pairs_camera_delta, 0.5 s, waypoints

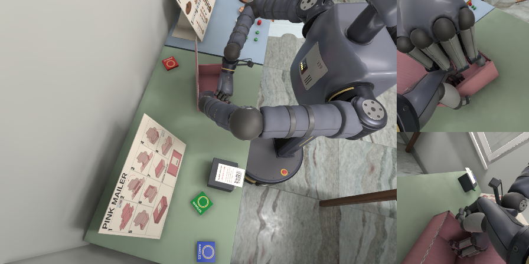R 109 -156 1020, -31 50 81, 9 86 -50, 0, tips 35 65 102, 20 42 63, 5 41 64, -10 38 58, -22 38 55. L 54 -134 1077, -1 37 93, -6 93 -37, 35, tips 15 -25 124, 21 -76 125, 4 -74 126, -13 -69 122, -28 -70 110. Base. Camera 973, 1 -39 -92

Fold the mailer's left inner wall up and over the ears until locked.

R: position x=+0 y=+0 z=+0 thumb thumb_x=+0 thumb_y=+0 thumb_z=+0 index index_x=+0 index_y=+0 index_z=+0 middle middle_x=+0 middle_y=+0 middle_z=+0 ring ring_x=+0 ring_y=+0 ring_z=+0 little little_x=+0 little_y=+0 little_z=+0 | L: position x=+0 y=+5 z=-5 rotation rx=+2.4 ry=+0.2 rz=+0.0 grip=-33 thumb thumb_x=+4 thumb_y=-34 thumb_z=-13 index index_x=-1 index_y=+20 index_z=-4 middle middle_x=+0 middle_y=+11 middle_z=-3 ring ring_x=+0 ring_y=+2 ring_z=+0 little little_x=+0 little_y=-2 little_z=+0 | base forward=+0 left=+0 turn_left=+0.0
